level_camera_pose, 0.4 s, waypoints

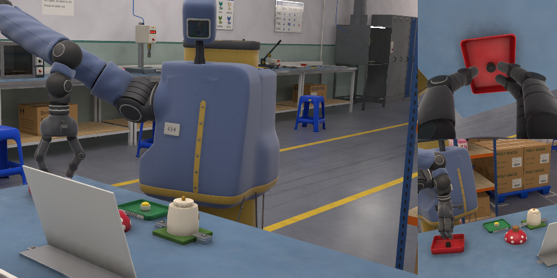R -439 430 1791, 0 100 -1, -93 0 -36, 37, tips 0 -31 176, 15 29 178, -15 29 178. Camera 1309, 1 17 99, 100 -3 0
R390607698500600499407500464037t500500500i500500500m500500500

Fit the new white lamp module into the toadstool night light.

R426604681500600499407500464037
